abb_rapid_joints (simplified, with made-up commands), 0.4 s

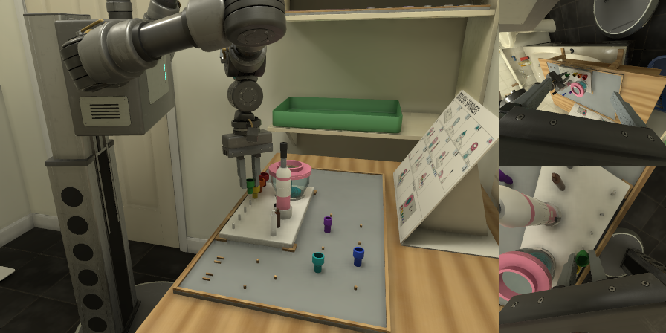R joints 107 27 -117 135 -70 -3 81, 389 -216 85, 4 -8 -100, -91 -41 0, 23. L joints 160 -17 146 140 71 34 157, 340 136 331, -6 -59 -80, 51 67 -53, 110. Torso joints 690. Base. Camera 420 -1072 440, -3 94 -35, 100 3 -2
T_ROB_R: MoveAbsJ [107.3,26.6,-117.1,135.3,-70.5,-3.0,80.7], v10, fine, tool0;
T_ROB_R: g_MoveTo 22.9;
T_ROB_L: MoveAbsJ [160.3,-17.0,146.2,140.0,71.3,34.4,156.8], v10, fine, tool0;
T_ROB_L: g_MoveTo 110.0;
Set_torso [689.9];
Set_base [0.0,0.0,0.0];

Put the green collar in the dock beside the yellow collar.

T_ROB_R: MoveAbsJ [104.7,26.3,-118.0,134.2,-70.3,-5.8,80.0], v50, fine, tool0;
T_ROB_R: g_MoveTo 16.8;
T_ROB_L: MoveAbsJ [160.4,-17.0,146.2,140.1,71.3,34.4,156.7], v10, fine, tool0;
